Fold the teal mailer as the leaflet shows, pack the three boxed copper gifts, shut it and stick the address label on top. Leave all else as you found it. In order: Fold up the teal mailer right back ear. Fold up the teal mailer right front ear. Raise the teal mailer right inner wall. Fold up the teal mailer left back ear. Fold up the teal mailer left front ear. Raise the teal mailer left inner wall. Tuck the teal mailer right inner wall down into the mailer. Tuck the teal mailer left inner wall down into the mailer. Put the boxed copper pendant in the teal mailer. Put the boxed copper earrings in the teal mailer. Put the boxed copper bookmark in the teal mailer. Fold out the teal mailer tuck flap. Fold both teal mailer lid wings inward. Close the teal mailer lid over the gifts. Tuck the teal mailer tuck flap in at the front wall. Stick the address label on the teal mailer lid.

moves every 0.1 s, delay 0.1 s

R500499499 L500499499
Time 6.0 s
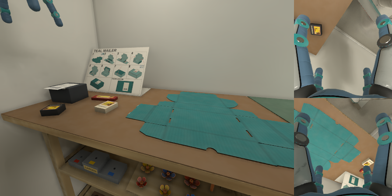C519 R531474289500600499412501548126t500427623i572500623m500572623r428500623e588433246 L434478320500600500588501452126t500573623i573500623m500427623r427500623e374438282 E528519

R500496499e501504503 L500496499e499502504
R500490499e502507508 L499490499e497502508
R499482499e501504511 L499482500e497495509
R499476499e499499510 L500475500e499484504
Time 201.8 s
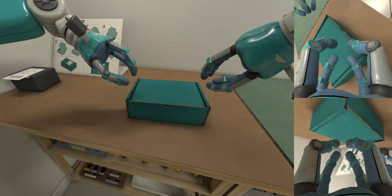C535 R540529312464579549408462495019t500484623i516500623m500516623r484500624e622464257 L485529319583553482475505403029t500521623i522500623m500479623r478500623e382506287 E513534

R516496515490483486500 L469495502491477485500
R514499515490483486500t500501500i499500500m500499500r501500500 L469494501491477485500
R512501515490483485500 L467495501491476485500
R511502515490483485500 L465496502492476485500e476506451
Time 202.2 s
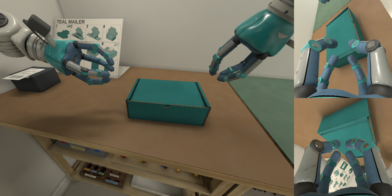C535 R547529319473592528405480475017t500485623i515500623m500515623r485500623e616454262 L471527321594532508511493401029t500521623i522500623m500479623r478500623e368510267 E513534

R511504515489482485500 L458498503492476485500
R510504515490482485500 L449500504491477485500
R510503515491483485500 L440503504491477485500
R510503515490483485500 L434505505492477485500
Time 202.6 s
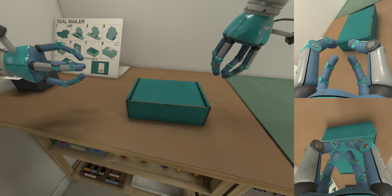C535 R552531325490599508412495452016t500485623i515500623m500515623r485500623e605456270 L449527324591514539541475413029t500521623i522500623m500479623r478500623e361514242 E513534

R508503512492486488500 L432505506492477486500
R504501506496493494500 L432505507492478486500
L432505506492478486500
L433505506492477486500e517516468
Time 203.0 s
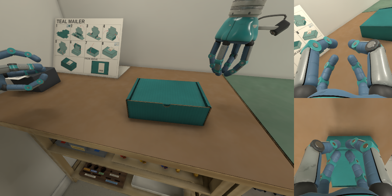C535 R555532328500600499419500442016t500485623i515500623m500515623r485500623e598458274 L418529327574503567560454435029t500521623i522500623m500479623r478500623e365520221 E513534

R500499499501500500500 L432505507492477486500e519517475
R500499500 L432506507492477486500e515513483
L433507508492480487500e511510493
L433511509494484490500e506507504
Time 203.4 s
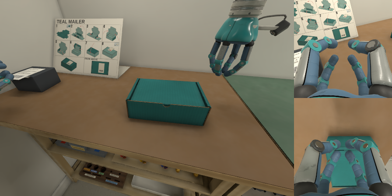C535 R555533328500600500419500441016t500485623i515500623m500515623r485500623e598458274 L387532331549500587566434463029t500521623i522500623m500479623r478500623e371526213 E513534

L438521511497490494500e503507516
L449534513499495497500e505512529
L465534511e509515531
L483519505e506509518
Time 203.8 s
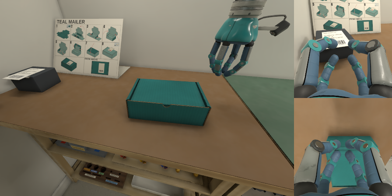C535 R555533328500600500419500442016t500485623i515500623m500515623r485500623e598458274 L364544336540499592564429471029t500521623i522500623m500479623r478500623e374531223 E513534

L496504501e502502505
hold
hold
hold
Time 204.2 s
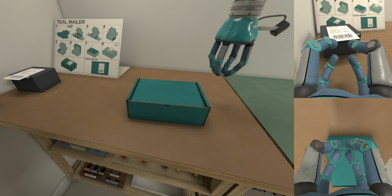C535 R555533328500600500419500442016t500485623i515500623m500515623r485500623e598458274 L363546337540500592565429472029t500521623i522500623m500479623r478500623e374532224 E513534

hold
L500499500
hold
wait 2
L507500511500499500500
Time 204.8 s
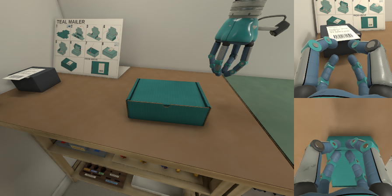C535 R555533328500600500419500442016t500485623i515500623m500515623r485500623e598458274 L363546337540500592565429472029t500521623i522500623m500479623r478500623e374532224 E513534

L514501522500498500500
L514501525
L510500522t500501500
L507499517
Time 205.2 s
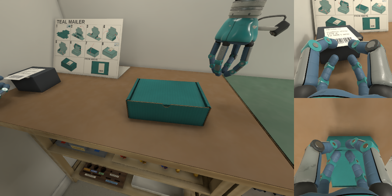C535 R555533328500600500419500442016t500485623i515500623m500515623r485500623e598458274 L368547346538500592565429473029t500521623i522500623m500479623r478500623e376534232 E513534

L505498511
L503498506
L501499503
hold
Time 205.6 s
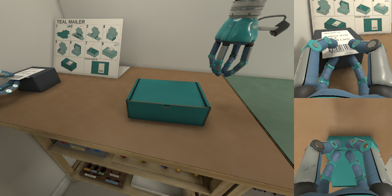C535 R555533328500600500419500442016t500485623i515500623m500515623r485500623e598458274 L370547351538500592565429473030t500522623i522500623m500479623r478500623e377534235 E513534

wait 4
L500498499
hold
hold
hold
Lt500495500i496500500m500505500r506500500
hold
Lt500495500i495500500m500505500r506500500
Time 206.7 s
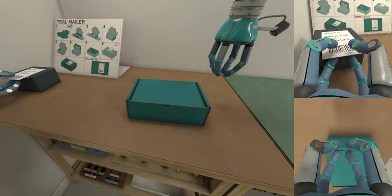C535 R555533328500600500419500442016t500485623i515500623m500515623r485500623e598458274 L370547351538500592565429473024t500519623i520500623m500481623r481500624e377534235 E513534

Lt500495500i495500500m500506500r506500500
Lt500495500i495500500m500506500r506500500
Lt500495500i495500500m500506500r506500500
Lt500495500i495500500m500506499r507500499
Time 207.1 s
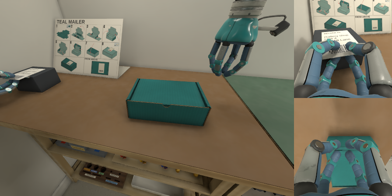C535 R555533328500600500419500442016t500485623i515500623m500515623r485500623e598458274 L370547351538500592565429473012t500513623i514500623m500487624r488500624e377534235 E513534

Lt500495500i495500500m500506499r507500499
Lt500495500i495500500m500506500r506500500
Lt500495500i495500500m500505500r506500500
Lt500500499i494500500m500506500
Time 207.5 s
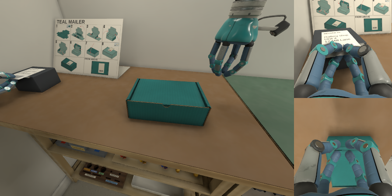C535 R555533328500600500419500442016t500485623i515500623m500515623r485500623e598458274 L370547350538500592565429473003t500509624i510500624m500492624r492500625e377534235 E513534

Lt500497498i496500498m500505497r506500497
Lt500492495i490500493m500511493r512500492
L500499500t500488493i485500489m500516488r518500488
L499496498501500500500t500491495i489500493m500513492r514500491
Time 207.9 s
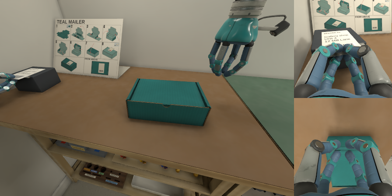C535 R555533328500600500419500442016t500485623i515500623m500515623r485500623e598458274 L370547350538500592565429473001t500508623i508500623m500493624r493500624e377534235 E513534

L498491496503499500500t500492496
L497488494504499499500t500491496i489500494m500514492r515500491
L498488494504500499500t500493496i490500495m500512493r513500492
L498488495505500499500
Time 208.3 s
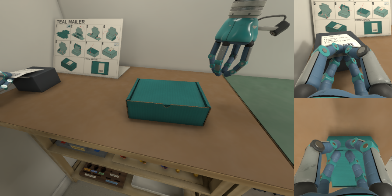C535 R555533328500600500419500442016t500485623i515500623m500515623r485500623e598458274 L369543349538495593565430470000t500507623i507500622m500493623r494500624e377535234 E513534

L499488496505500499500
L499490496504500500500
hold
L500498499
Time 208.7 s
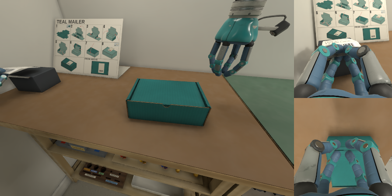C535 R555533328500600500419500442016t500485623i515500623m500515623r485500623e598458274 L369539348537490592565432466000t500507623i507500623m500493623r494500624e378535233 E513534

hold
hold
hold
L523496492
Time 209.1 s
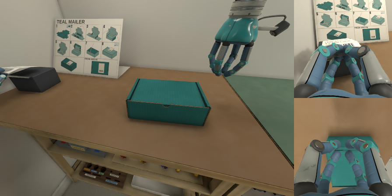C535 R555533328500600500419500442016t500485623i515500623m500515623r485500623e598458274 L369539348538490592564431466000t500507623i507500623m500493623r494500624e378535233 E513534

L546494484499501500500e507505470
L556493480e507504466
L554492481499500500500e508503471
L554493482499500500500e508501474
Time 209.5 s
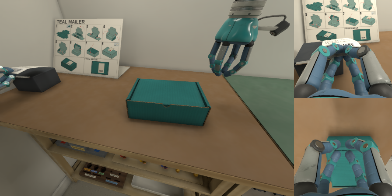C535 R555533328500600500419500442016t500485623i515500623m500515623r485500623e598458274 L388537341538491592564431467000t500507623i507500623m500493623r494500624e382537220 E513534

L554493482499500500500
L555493481i491501495r514500492
L554493481499501500500
L554493482499501500500
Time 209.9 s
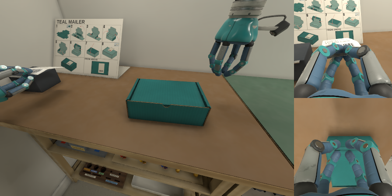C535 R555533328500600500419500442016t500485623i515500623m500515623r485500623e598458274 L412535333538492592564431468000t500507623i507500623m500493623r494500624e383536212 E513534

L554493482499500500500
L554493482499500500500
L553493482t500493497i491501495r515501491e492498514
L554493483499501500500e500505518
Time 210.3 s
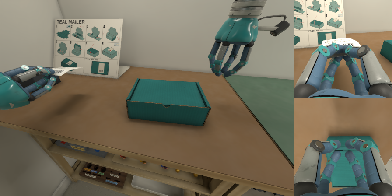C535 R555533328500600500419500442016t500485623i515500623m500515623r485500623e598458274 L436533325538494592565430469000t500507623i507500623m500493623r494500624e380535214 E513534

L554495485498501500500e511513520
L556498488e522519521
L557500491499500501500e532523520
L556501494499500501500
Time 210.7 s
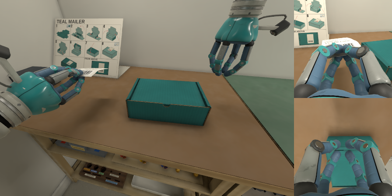C535 R555533328500600500419500442016t500485623i515500623m500515623r485500623e598458274 L463532319538496592565430470000t500507623i507500623m500493623r494500624e389542223 E513534

L557502496499501500500
L557503497499501500500
R498499500 L557503497
R487501503 L557503496499500500500
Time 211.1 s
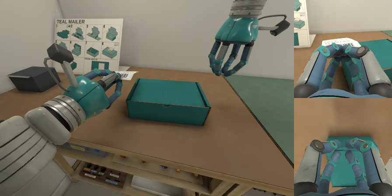C535 R555533328500600500419500442016t500485623i515500623m500515623r485500623e598458274 L485533318538497592565430471000t500507623i507500623m500493623r494500624e410551229 E513534

R475503506 L556503496498500500500
R469505508 L556503497
R470505508e471506511 L553504497497501501500
R471504508e470506510 L538507499491501501500
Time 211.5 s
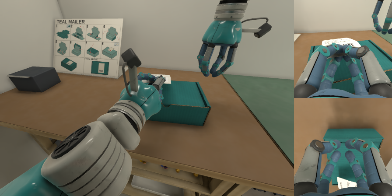C535 R544535331500600499419500441016t500485623i515500623m500515623r485500623e587461279 L511535316538500592565429473000t500507623i507500623m500493623r494500624e432553232 E513534

R469504508e470508508 L521509501484500502500
R469507507e470510507 L507508501479500503500i491501495r516501490e511498503
R471509507 L501505500476501504500e519498506
R474514505500499500500 L500503500474501504500e520498513
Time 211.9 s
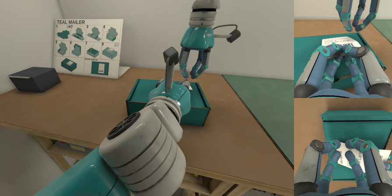C535 R529539336500600500419500442016t500485623i515500623m500515623r485500623e574465282 L519541317538529588568427495000t500507623i507500623m500493623r494500624e442552235 E513534

R478516504 L501501498476500504500i491501495r516501490e516496522
R487510502 L500500498486500502500i491501495r516501490
R495503500 L500499499495500501500i492501495r516501490
Li492501495r516501490
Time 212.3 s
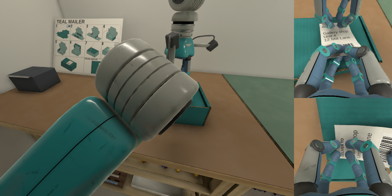C535 R523544337500600499419500441016t500485623i515500623m500515623r485500623e567470282 L519542316537550578571430511000t500507623i507500623m500493623r494500624e446550240 E513534

L500499499500500500500i492501495r516501490
R500499499 Li492501495r516501490
R498500496 Li492501496r516501490
R497501492 Li492501496r516501490
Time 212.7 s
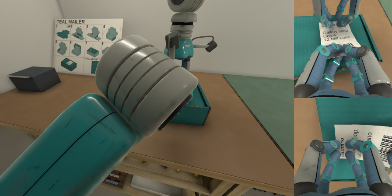C535 R523544336500600499419500441016t500485623i515500623m500515623r485500623e567470282 L519542316537550578571430511000t500507623i508500622m500493623r494500624e446550240 E513534

R498501494 Li492501496r516501490
Li491501496r516501490
Li492501496r516501490
Li492501495r516501489
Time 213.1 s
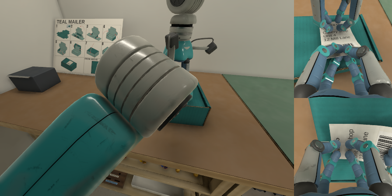C535 R522545335500600499419500441016t500485623i515500623m500515623r485500623e568469282 L519542316537550578571430511000t500507623i508500623m500493623r494500624e446550240 E513534

Li492502495r516501489
R499501499 Li492502495r516501489
R499504499 Li492502496r516501490
R500506499 Li492502496r516501490
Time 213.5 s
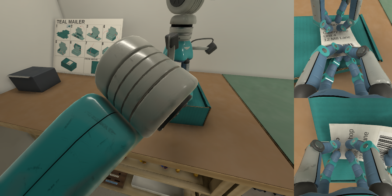C535 R522546335500600499419500441016t500485623i515500623m500515623r485500623e567470282 L519542316537550578571430511000t500507623i508500622m500493623r494500623e446550240 E513534

R501506499 Li492502496r516501490
R501507499 Li492502496r516501490
R501507499 Lt500492496i490502495m500514492r518501489
Lt500491495i488502494m500515491r519501487
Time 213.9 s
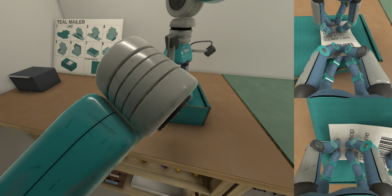C535 R522546335500600500419500441016t500485623i515500623m500514623r485500623e567471283 L519542316537550579571430511000t500507623i508500623m500493623r494500623e446550241 E513534

R501507499 Lt500490494i487502492m500517489r521501485
Li487502492r521501485
Li487502492r521501485
Rt500500501 Li488502492r521501485
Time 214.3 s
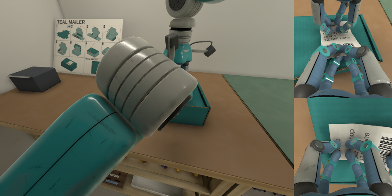C535 R522546335500600500419500441015t500486623i514500623m500515623r486500623e567471283 L519542316537550579571431511000t500507623i507500622m500494623r494500623e446550241 E513534

Rm500501500 Li488502492r521501485
Li488502493r521501485
Rt500499501 Li488502493r521501485
Ri501500501m500500501 Li488502493r521501485
Rr498500501 Li488502493r521501485
Rt500498501 Lt500493496i491501495m500513492r516501489
L499498499t500498499i497500499m500505498r506500497
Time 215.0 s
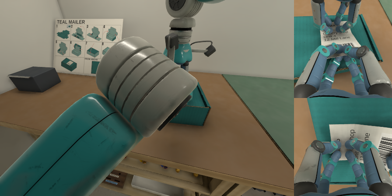C535 R522546335500600500419500441015t500486623i514500623m500515623r486500623e567471283 L519542316537550579571431511000t500507623i507500622m500494623r494500623e446550241 E513534

Ri502500500 Lt500501500i501500500m500499500r499500500
Rt500497501 L500498498t500502500i502500500m500498500r498500500
Rt500497502i502500501r497500502 Lt500503499i503500499m500497499r497500499
Lt500504499i504500499m500496499r496500499
